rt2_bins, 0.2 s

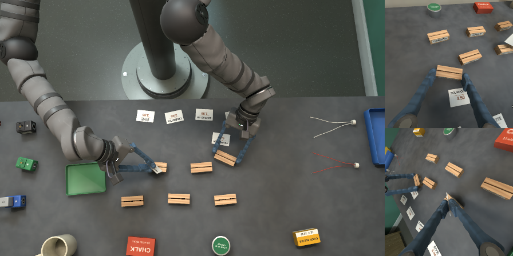R 651 38 69, 14 62 -77, 69 -61 -38, 0. L 601 290 24, 59 -26 -77, -41 -91 0, 68. Camera 754 169 1050, -22 0 -97, -1 100 0

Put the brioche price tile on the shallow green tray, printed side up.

0 133 92 126 138 138 116 255 128 128 128 128 128 128 136
